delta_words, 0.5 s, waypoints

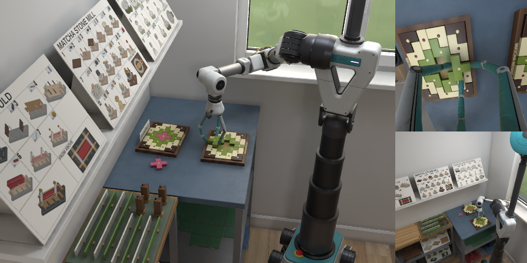R 74 1274 1873, 0 100 0, -65 1 76, 53, tips 0 -33 199, 29 17 200, -28 16 199. Base. Camera 2198, 0 55 83, 100 0 0

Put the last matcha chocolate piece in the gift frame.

R left 1 near 2 close 15t500502499i496497499m503499499 B500500500
